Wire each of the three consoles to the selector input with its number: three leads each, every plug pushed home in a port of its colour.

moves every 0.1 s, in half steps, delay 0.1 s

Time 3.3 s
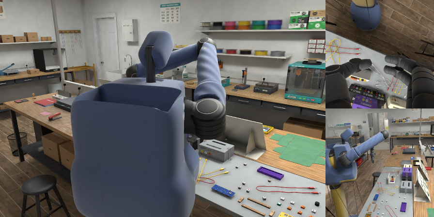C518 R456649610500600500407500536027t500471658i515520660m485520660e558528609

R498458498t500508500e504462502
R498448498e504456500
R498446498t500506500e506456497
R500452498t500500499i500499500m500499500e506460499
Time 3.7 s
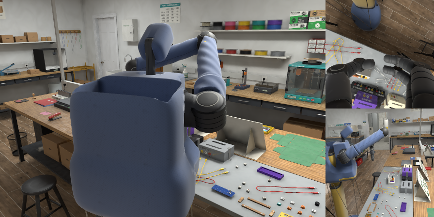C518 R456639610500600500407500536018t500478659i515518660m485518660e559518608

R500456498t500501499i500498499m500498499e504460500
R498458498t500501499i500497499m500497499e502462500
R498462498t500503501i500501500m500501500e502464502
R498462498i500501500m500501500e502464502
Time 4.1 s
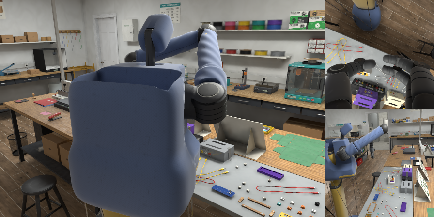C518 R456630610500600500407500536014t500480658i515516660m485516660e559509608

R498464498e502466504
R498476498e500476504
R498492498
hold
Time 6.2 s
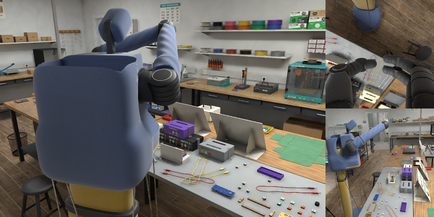C518 R394625641500600500404500526014t500481659i515518660m485518660e492504651

B516559514
B514554513
B513549512
B512543511
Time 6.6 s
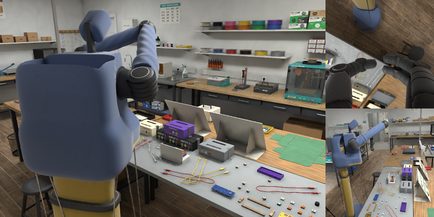C518 R366625652501600500403501522014t500481659i515518660m485518660e465504666

B510535509
B507527507
B505518504
B502509502
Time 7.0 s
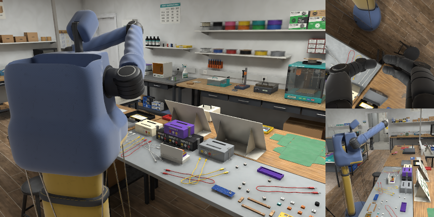C518 R350625658501600500402501520014t500481659i515518660m485518660e451504673

hold
hold
hold
hold
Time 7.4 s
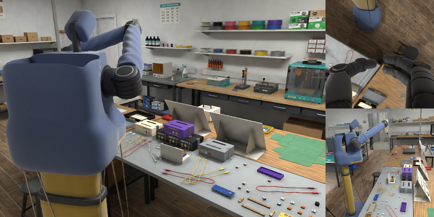C518 R349625657500600500402500520014t500481659i515518660m485518660e450504673

hold
hold
hold
hold
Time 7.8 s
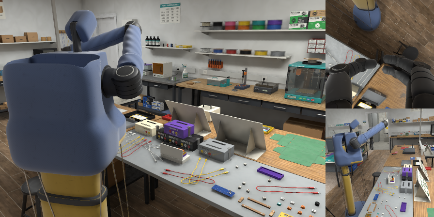C518 R349625658500600500402500520014t500481659i515518660m485518660e450504673

R524504504502502500500
R551510511504506500500
R578514516506508499500
R597518520508508497500e582500498
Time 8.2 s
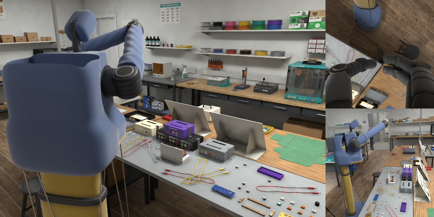C518 R357627660501600502403500522014t500481659i515518660m485518660e460505674

R607520521508510497500e588500493
R605520522510510497500e592504493
R605520522510510497500e589506489
R603520522508510495500e587506487
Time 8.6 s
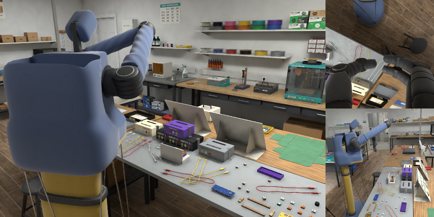C518 R380632665502600508404499529014t500481659i515518660m485518660e479505672

R603520524508512495500e576482474
R603522524510512495500e567466465
R603520522510510495500e573482468
R603518522508510495500e582504474
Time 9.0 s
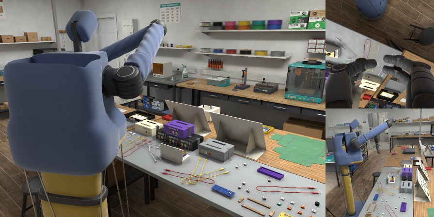C518 R404637671505599514407500537014t500481659i515518660m485518660e496501666

R605520526508510495500e586514475
R605522526510510495500e584518473
R605520524510510495500e581518470
R603520522507512493500e581520470
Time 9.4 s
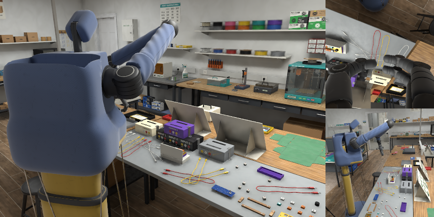C518 R428642677509598519410500544014t500481659i515518660m485518660e515504659

R603520522507510493500e579522466
R601520522509510493500e581524464
R603520522510510495500e580524458
R603520524508510495500
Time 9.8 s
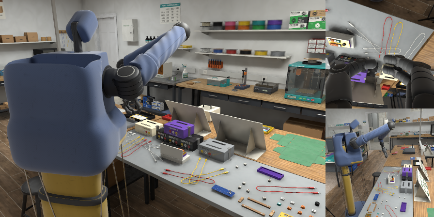C518 R452647682514596524414500551014t500481659i515518660m485518660e532508651

R603520524507512493500
R603520524509512493500e578544456
R603518526509510493500e579546450
R605520524509510493500e573538446
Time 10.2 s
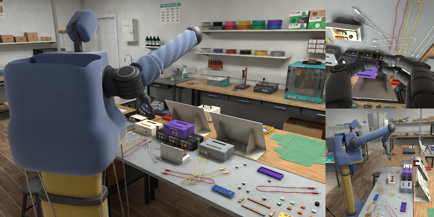C518 R475652688519594528419500558014t500481659i515518660m485518660e549516641

R603520524509510493500
R597518522507510493500
R578514518505508493500
R558510514506506495500e529516471
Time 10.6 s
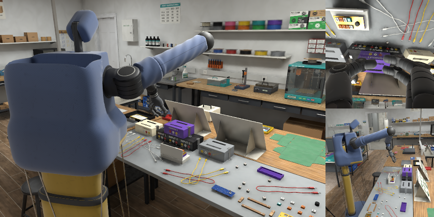C518 R498657694525592531423500564014t500481659i515518660m485518660e561523630

R529502507e514506482
R504496502502502498500e507506493
R496496498
hold
